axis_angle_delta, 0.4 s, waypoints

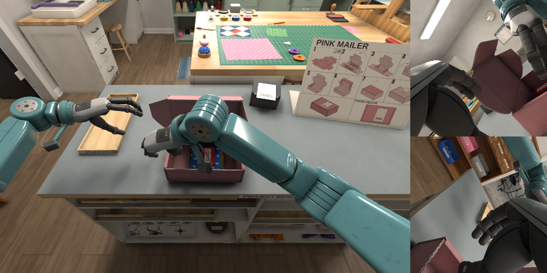R 466 113 918, 35 6 -93, 0 100 6, 38, tips 15 20 124, 21 73 125, 4 73 126. L 558 229 949, 22 -63 -74, -22 71 -67, 78, tips 15 0 124, 21 -93 125, 4 -94 125. Base. Head 0 48. Camera 158 1 1330, 67 0 -74, 0 -100 0

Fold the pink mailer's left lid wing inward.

right position: 0.1 0.2 -1.4; rotation: 0.99 -0.17 0.02 1.3; gripper: 3.8; thumb: 0.0 0.0 0.1; index: 0.0 0.0 0.1; middle: 0.0 0.0 0.0
left position: 5.7 -1.3 -1.9; rotation: -0.90 0.30 0.30 3.3; gripper: 7.8; thumb: 0.0 0.0 0.0; index: 0.0 0.0 0.0; middle: 0.0 0.0 0.0
base: 0.0 0.0 0.0
